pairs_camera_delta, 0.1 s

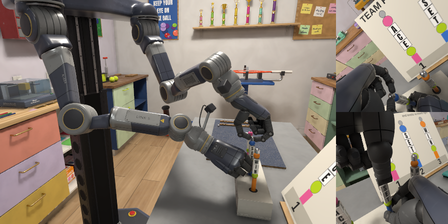R 241 162 634, 73 55 41, 42 11 -90, 0, tips 15 36 124, 16 56 125, 6 45 63, -10 43 56, -22 41 51. L 241 83 615, 2 96 27, -97 -5 24, 1, tips 13 -34 107, 22 -56 109, 7 -45 78, -10 -41 70, -21 -39 63. Base. Camera 412, -2 -96 -28

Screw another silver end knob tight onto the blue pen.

R: position x=-1 y=+0 z=+0 rotation rx=-0.1 ry=+0.0 rz=+0.0 thumb thumb_x=+0 thumb_y=+15 thumb_z=-5 index index_x=+3 index_y=-17 index_z=-7 middle middle_x=+0 middle_y=+0 middle_z=+0 ring ring_x=+0 ring_y=+0 ring_z=+0 little little_x=+1 little_y=-1 little_z=+1 | L: position x=+0 y=+0 z=+0 grip=-1 thumb thumb_x=-2 thumb_y=-5 thumb_z=-1 index index_x=+1 index_y=+4 index_z=-1 middle middle_x=+0 middle_y=+0 middle_z=-1 ring ring_x=+0 ring_y=+0 ring_z=+0 little little_x=+1 little_y=+0 little_z=+0
